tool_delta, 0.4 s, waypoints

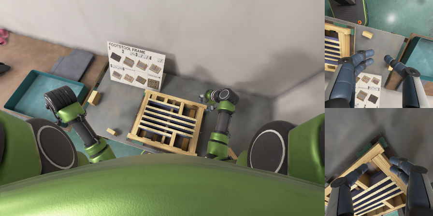R 282 851 350, 0 100 -1, 63 -1 -77, 49, tips 0 -34 146, 12 32 147, -12 33 147. L -419 664 216, 0 100 0, -99 0 15, 22, tips 0 21 146, 12 -18 146, -12 -19 147. Base. Head 0 69. Camera 1778, 0 93 36, 100 0 0

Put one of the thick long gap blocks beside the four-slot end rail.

R571630501501501566501t500500500i500501500m500501500 L500500500500500500499t500500500i500500500m500500500 B500500500
